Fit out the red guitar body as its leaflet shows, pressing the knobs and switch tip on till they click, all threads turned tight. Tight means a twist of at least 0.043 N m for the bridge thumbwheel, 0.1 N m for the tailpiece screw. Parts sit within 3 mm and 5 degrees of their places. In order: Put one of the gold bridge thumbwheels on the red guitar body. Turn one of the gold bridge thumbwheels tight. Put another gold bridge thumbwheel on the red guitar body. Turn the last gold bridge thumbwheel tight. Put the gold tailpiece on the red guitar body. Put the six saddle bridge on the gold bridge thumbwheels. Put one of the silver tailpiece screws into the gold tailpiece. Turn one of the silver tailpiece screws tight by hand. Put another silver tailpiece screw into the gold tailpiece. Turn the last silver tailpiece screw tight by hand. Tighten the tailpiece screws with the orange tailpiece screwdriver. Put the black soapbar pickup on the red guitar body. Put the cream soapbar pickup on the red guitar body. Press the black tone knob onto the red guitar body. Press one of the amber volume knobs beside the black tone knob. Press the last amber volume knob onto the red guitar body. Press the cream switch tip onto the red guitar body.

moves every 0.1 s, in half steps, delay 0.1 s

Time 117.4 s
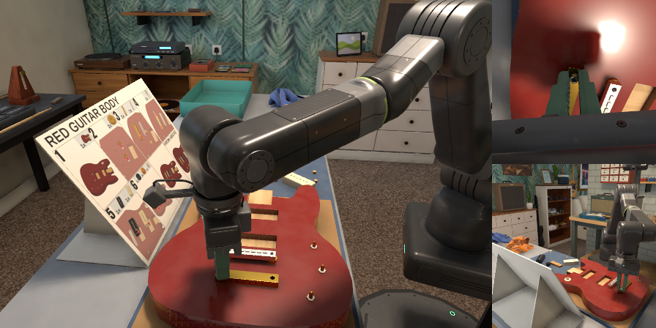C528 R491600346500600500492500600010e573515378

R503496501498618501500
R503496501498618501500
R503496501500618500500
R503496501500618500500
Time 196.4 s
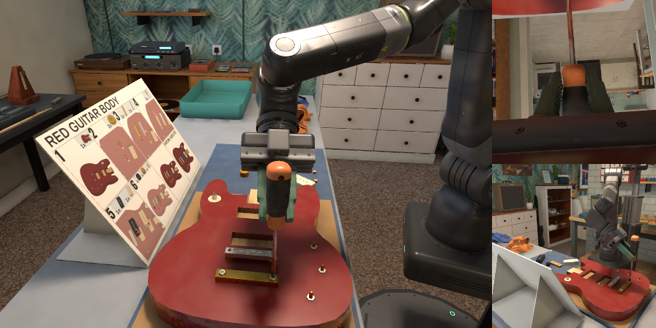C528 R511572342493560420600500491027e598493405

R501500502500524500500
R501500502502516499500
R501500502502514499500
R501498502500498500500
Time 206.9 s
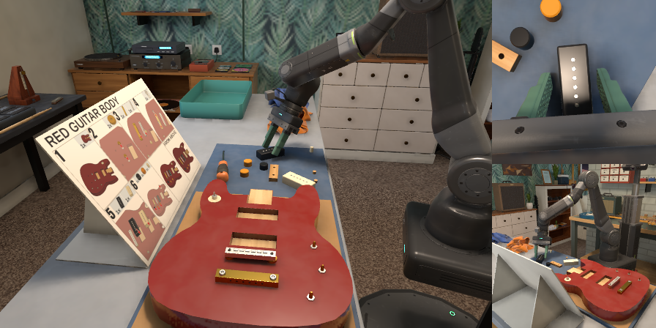C528 R518610480457588478455500589051e595498443

R502498499500500500460
R502498499500500500490
R502498499500500500490
R502498499502500499490
hold
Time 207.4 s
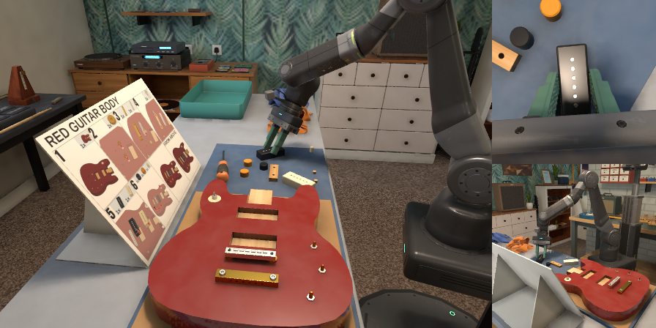C528 R518610480458588478455500589034e594498444

hold
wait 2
R502484499
R501468497
R500442494
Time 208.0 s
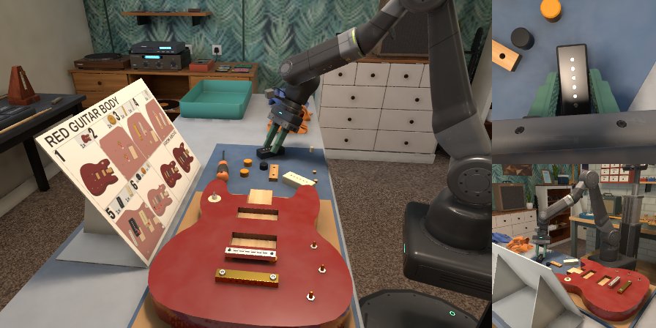C528 R518608480458588479455500589034e595497443

R498424484498502501500
R497418456498506501500
R491424427500510500500
R487444405500514500500
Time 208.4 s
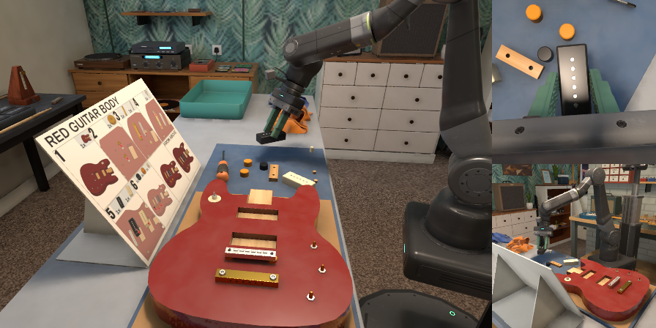C528 R517592473457588480458500591034e603493436

R485468391500516500500
R485486386501518502500
R485494386501518502500
R485498386498516501500
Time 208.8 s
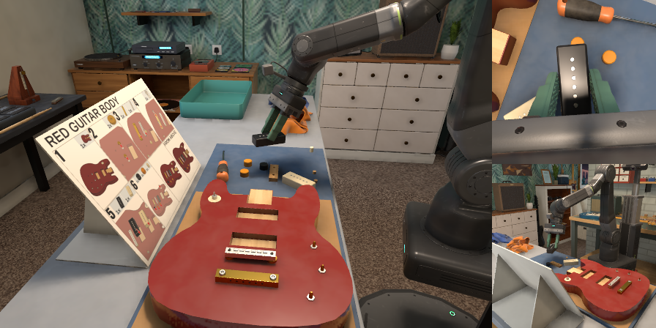C528 R514586450455588486470499595034e612488424

R485500386498516501500
R485498386498516501500
R485496386498518501500
R485498386498518501500
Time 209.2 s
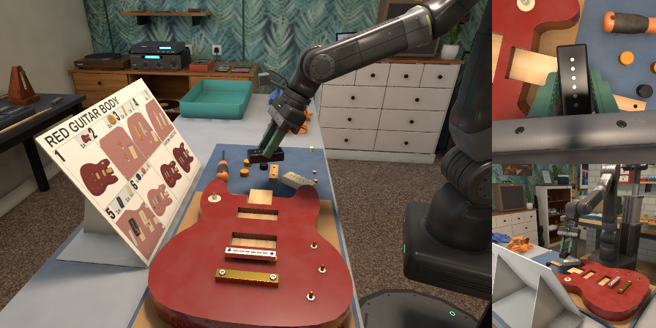C528 R510586425453588492482500598034e616487417

R485500386500516500500
R485500386500516500500
R486500388498518501500
R487502392498518501500
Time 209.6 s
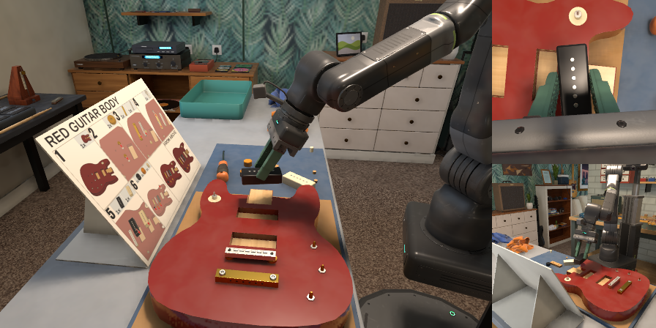C528 R507586399453588499495499600034e614488410

R487504398498516501500
R486514407498514501500
R488524417498512501500
R492534437498510501500
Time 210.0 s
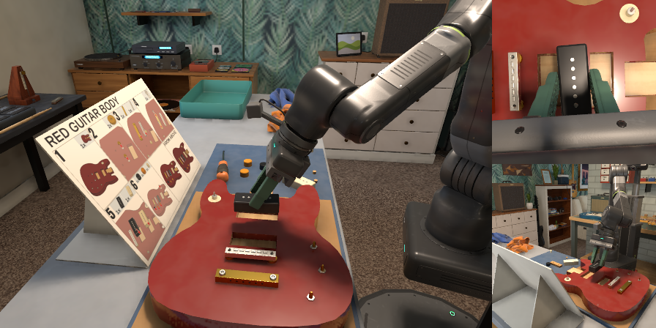C528 R504589377453588504507499600034e608491402

R496538459498506501500
R500532481
R501522496
R500508500500500500500
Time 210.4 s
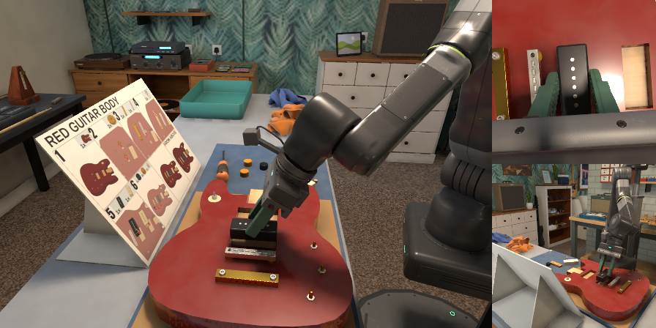C528 R503596369453588505511500599034e601494395

R503502501
hold
hold
hold
R501498502
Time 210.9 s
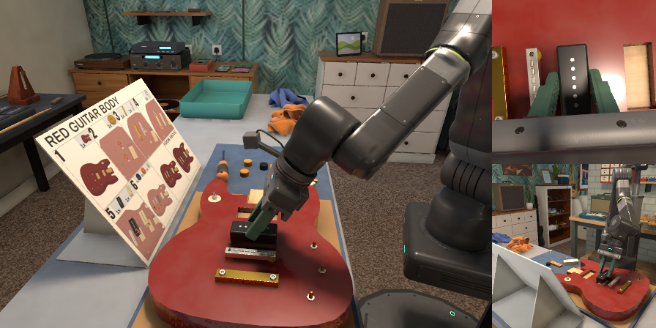C528 R503597369453588505511500599034e601494394

R499498504
hold
R501498504
hold
hold
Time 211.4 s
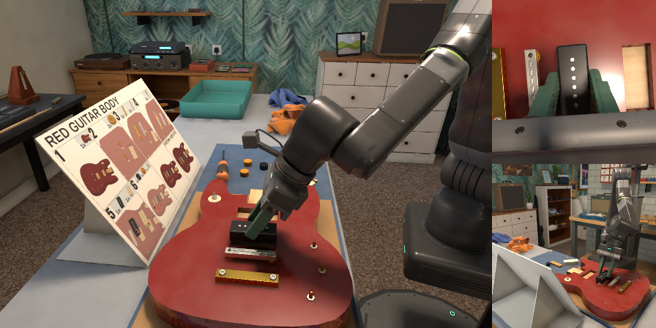C528 R502597370453588505511500599034e600494394

hold
R503500501
R502504499
R502508499
R502510499500502500500
R501508502
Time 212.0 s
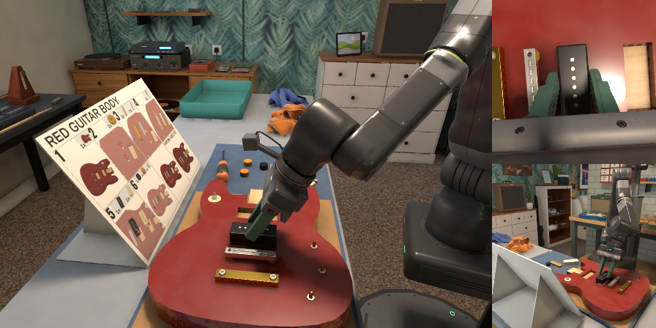C528 R502599370453588506511500599034e600495394

R501508502
R501508502
R503508501
R503508501
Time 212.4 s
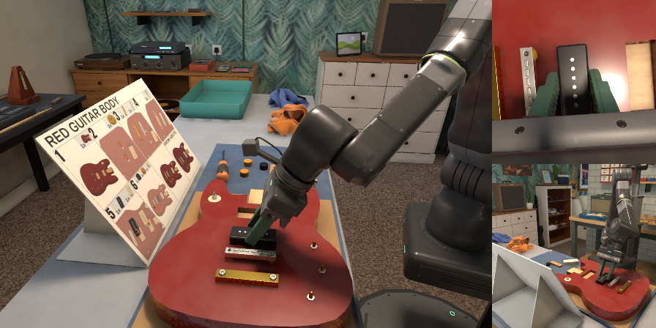C528 R502601370453588506512500599034e599495393

R503510501
R501508502
hold
R501498502
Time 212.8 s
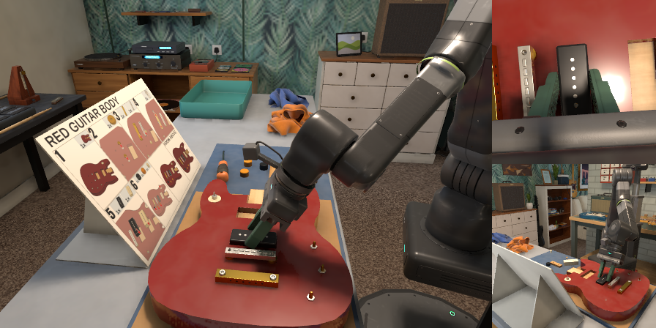C528 R502603369453588506512500599034e598496393

hold
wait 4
R503500501500500500510
R503500501500500500509
hold
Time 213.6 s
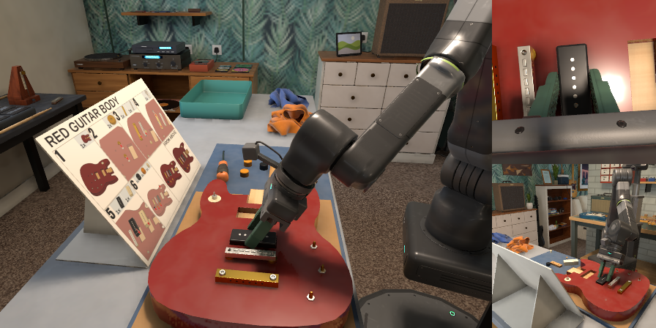C528 R502603369453588506512500599034e598496393

hold
hold
R501498502
hold
hold
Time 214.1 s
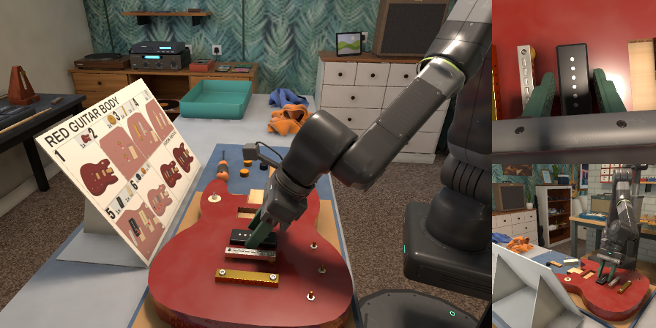C528 R502603369453588506512500599043e598496393

R503484501
R504466505
R514450523498506501500
R527444546500514500500
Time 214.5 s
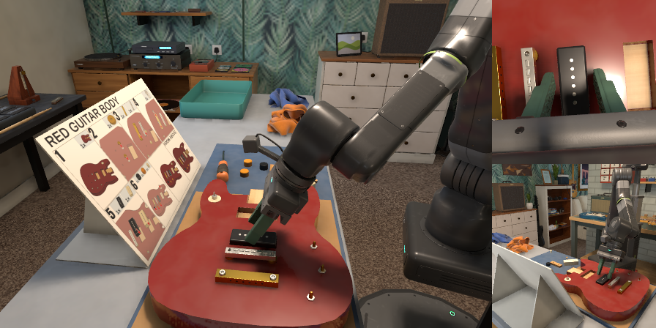C528 R503598370453588506513500599043e600495394

R541458574499522498500
R553476596499528498503
R561488606499532498500
R561496606499534498504
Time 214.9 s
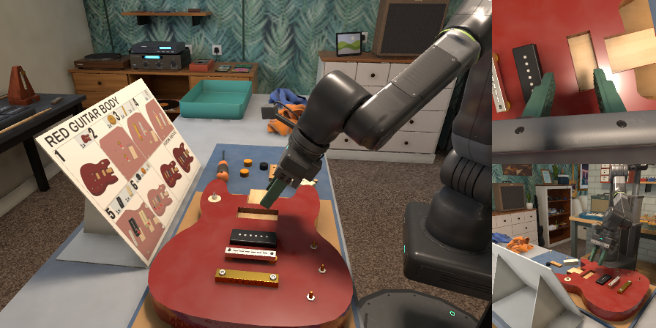C528 R512590388455589513530501595043e610490402

R562500608501534497500
R562500608502534499500
R558502605500532500500
R554510600499530498500
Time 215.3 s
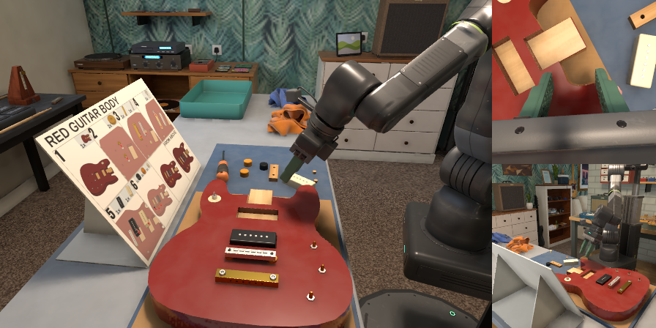C528 R526590411461589524553501585047e621487411

R548522593501528497500
R538534584501524497503
R525544563500518500500
R512548540500512500500
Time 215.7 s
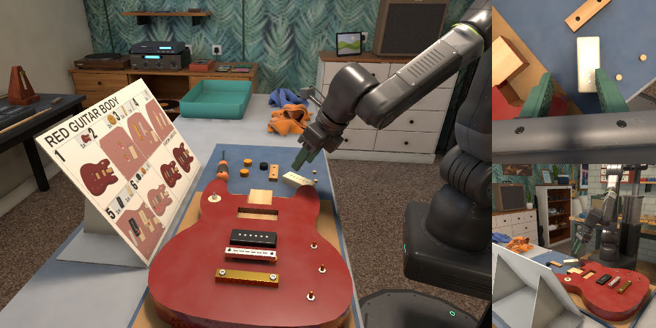C528 R535596430467590530568500573047e626486414

R504540522
R501526510
R501512502
hold
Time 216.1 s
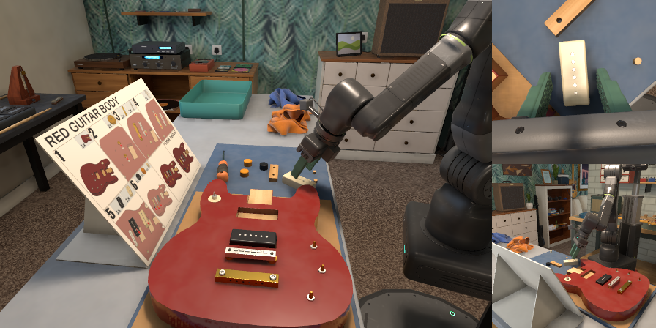C528 R536603434468590531571500571050e619487414

hold
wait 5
R499508503
R496518506
R494524508
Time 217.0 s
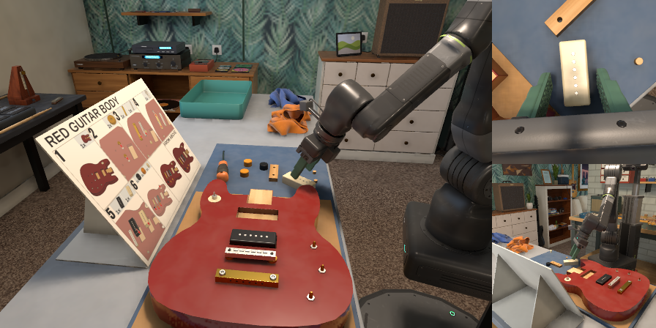C528 R535604434468589531571500571050e618487414

R494524508
R496518506
R497514503
hold
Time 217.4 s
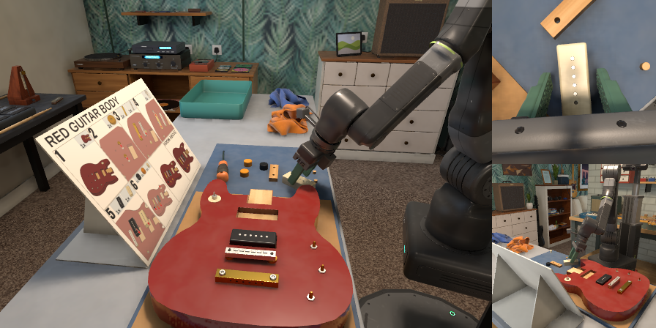C528 R534609436468590531571500571050e612488414

hold
hold
R501500502500500500460
R501500502500500500460
R500500500500500500460
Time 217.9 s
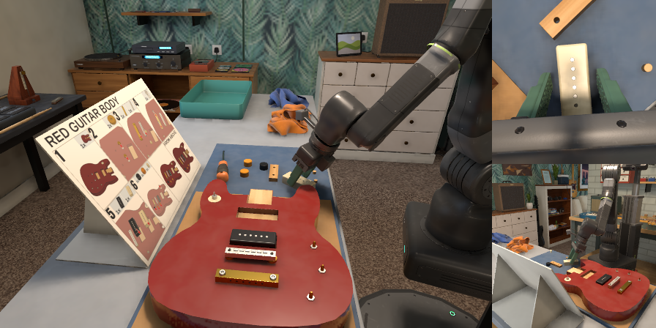C528 R534610436468590531571500571050e611489414

hold
R502498499500500500464
hold
hold
hold
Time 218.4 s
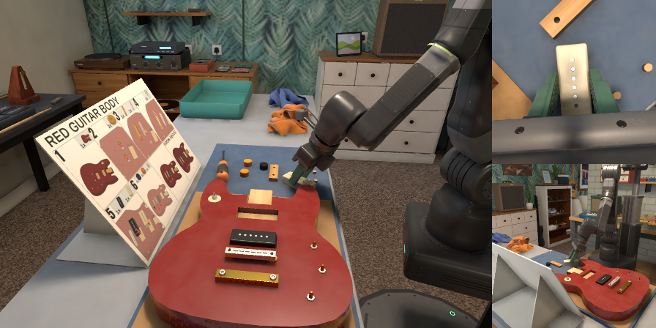C528 R534610436468590531571500571034e611489414

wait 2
R500484500
R500466500
R498440494500498500500
R490420484500494500500
R475416460500482500500
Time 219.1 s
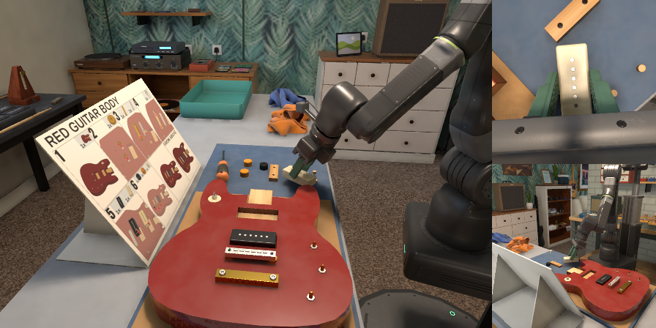C528 R533603436468590531570500571034e618487414

R458426434500472500500
R444450414500464500500
R437474401500458500500
R435492400500456500500
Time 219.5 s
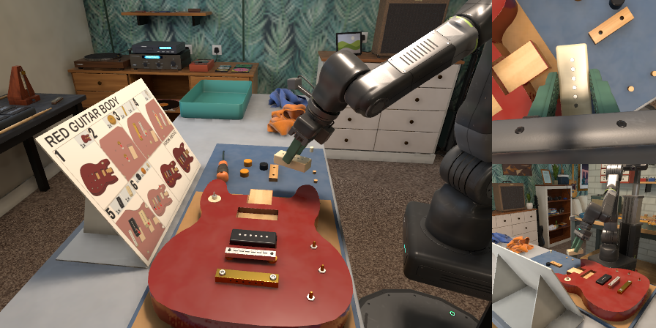C528 R525588422463590525555500583034e624486414

R437504401498458501500
R442514408498462501500
R447524417501464502500
R459536438499472503500
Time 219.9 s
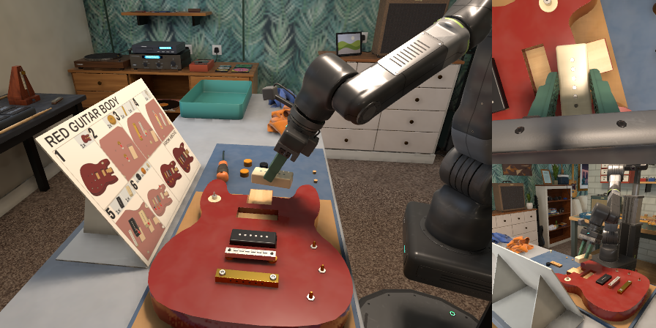C528 R512588401458590512527500596034e614488408

R475542460498482501500
R489536481
R498524494500496500500
R500510500
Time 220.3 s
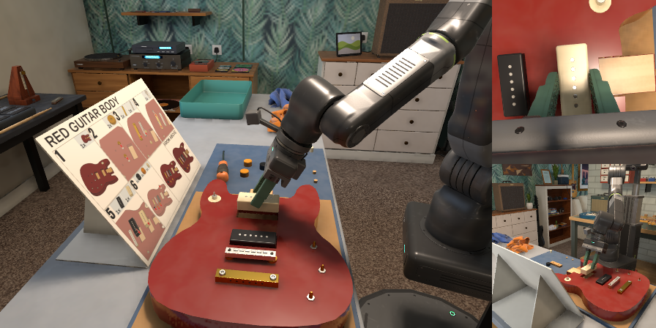C528 R505596390456590506513500599034e605491403

R501502502
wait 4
R503498501
R503498503
hold
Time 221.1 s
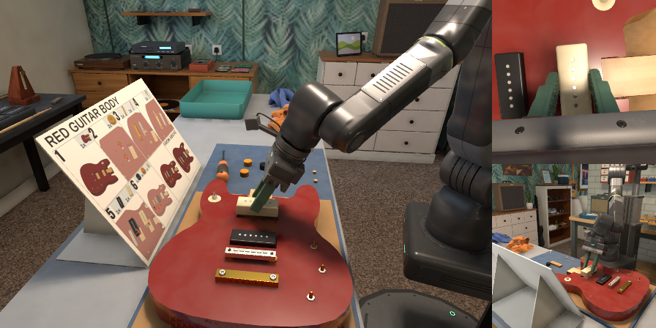C528 R505598390456590505512500599034e604492403

hold
hold
R501500502
R501504502
R501508502
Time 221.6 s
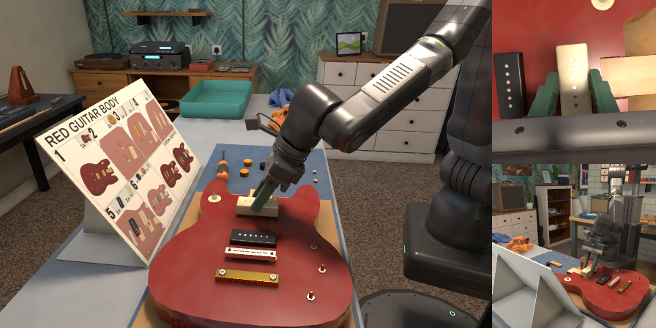C528 R505598390456590505512500599034e604492403

R501510502
R503508501
R503498501
hold
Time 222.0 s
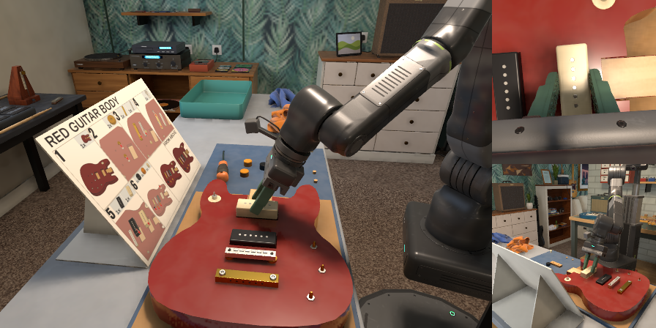C528 R505599390456590505511500599034e603492402

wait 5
R502498499
hold
R502502499
R503506501
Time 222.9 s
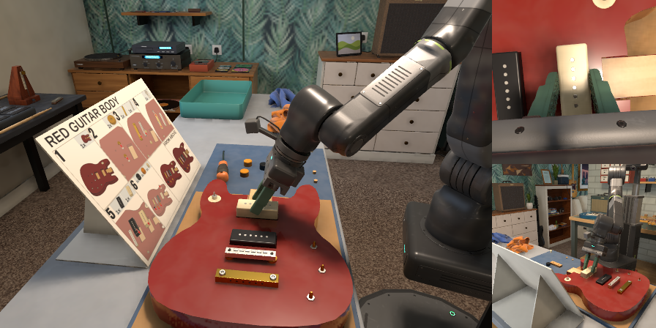C528 R505599390456590505512500599034e603492402

R503508501
R503506501
R503508501
R503508501
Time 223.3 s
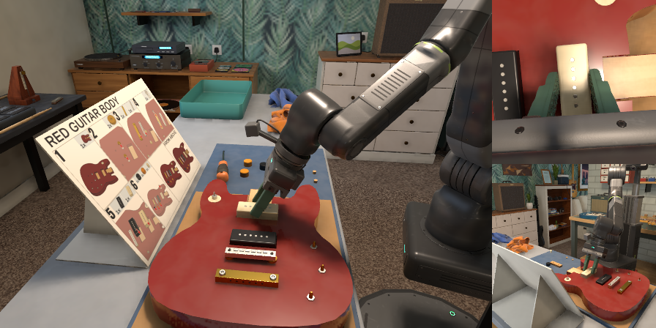C528 R505601390456590505512500599034e602492402

R501508502
R500506500
R502504499
R501498502
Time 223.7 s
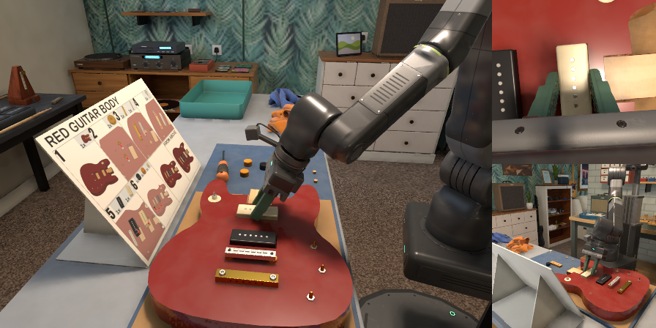C528 R505603390456590505512500599034e601493401

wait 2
R502498499
hold
R503498501
R503500501500500500510
